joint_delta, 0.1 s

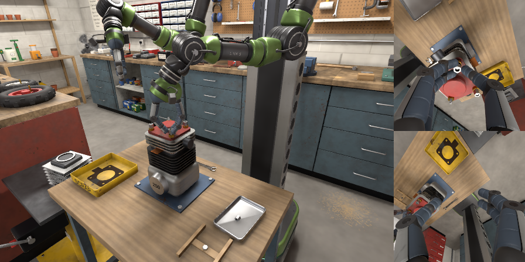R joints 23 15 107 41 -106 121, 535 -335 385, 0 0 -100, -59 -81 0, 70, tips 0 -45 145, 12 43 147, -12 43 146. L joints -27 20 78 8 -59 168, 590 -57 260, 0 0 -100, 79 -61 0, 6, tips 0 12 145, 12 -11 147, -12 -12 147. Torso joints 830. Base. Camera 1027 395 549, -70 -56 -44, -61 79 -4

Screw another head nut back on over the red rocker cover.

R500500499500500500501t500500500i500500500m500500500 L520514479633453275496t500497500i500501499m500500500 B500500500
